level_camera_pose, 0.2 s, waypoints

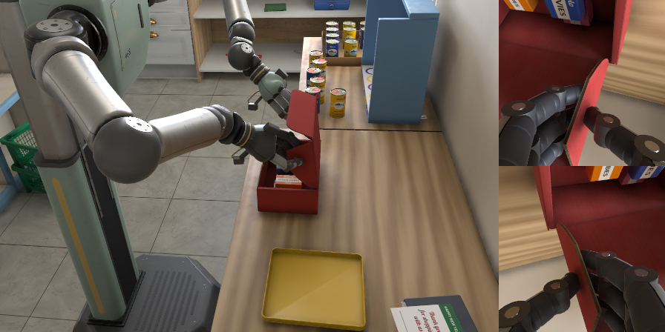R 82 674 963, 78 59 20, -7 -24 97, 0, tips 0 -9 144, 23 4 147, 0 5 146, -23 6 147. L 110 673 1173, 69 59 -43, 35 25 90, 0, tips 0 9 144, 23 -5 145, 0 -5 147, -23 -6 146. Base. Camera 1642, -3 58 81, 100 5 0
R520668491578559520493476597000t500500500i500500500m500500500r500500500 L528668543569559457535525590000t500500500i500500500m500500500r500500500 B500500500

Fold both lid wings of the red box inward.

R519669492583552520491477597001t500525484i500486493m500486493r500483491 L526669543573553457536523590000t500476485i500512494m500517491r500516491
